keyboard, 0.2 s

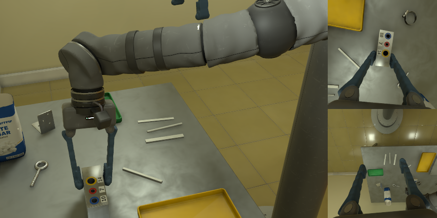R 62 283 892, 0 100 0, 44 0 -90, 107. L -148 540 566, 0 96 -27, -96 -8 -27, 40. Camera 588, 0 55 84, 100 0 0

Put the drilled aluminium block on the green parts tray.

R> x8 L> d1 r24 s4 e6 x10
